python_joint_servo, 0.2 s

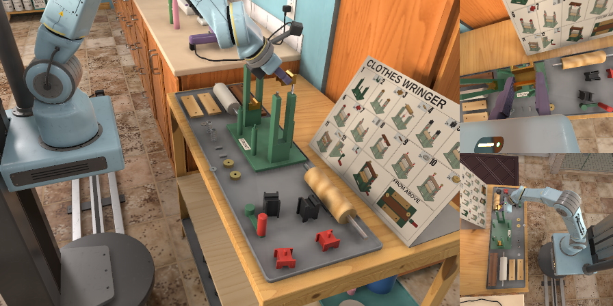R joints 13 25 -25 112 77 37 66, 578 -238 271, 71 0 -71, -1 -100 0, 33. Torso joints 521. Base. Camera 176 -967 644, 28 76 -58, 94 -34 1
arm.servo_j([0.225, 0.434, -0.428, 1.958, 1.342, 0.640, 1.153])
arm.gripper.move(0.033)
torso.move(0.521)
base.move(0.000, 0.000, 0.000)

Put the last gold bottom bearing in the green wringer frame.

arm.servo_j([0.235, 0.453, -0.417, 1.975, 1.410, 0.633, 1.089])
arm.gripper.move(0.023)
